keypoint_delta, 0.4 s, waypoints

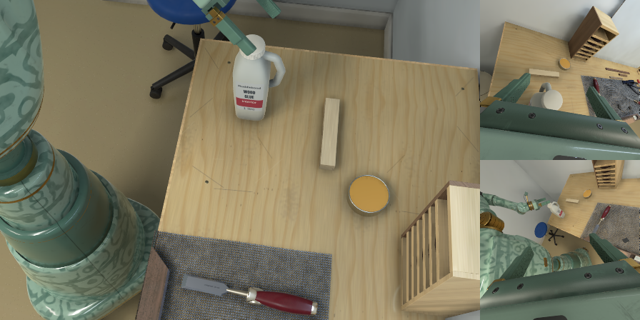R -262 407 108, 42 64 64, 51 42 -75, 110. L 30 702 597, 68 57 -46, -39 -25 -89, 110. Camera 964, -1 90 44, 100 1 0

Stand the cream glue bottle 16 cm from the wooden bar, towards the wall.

R500500500 L486509490509525520490506531
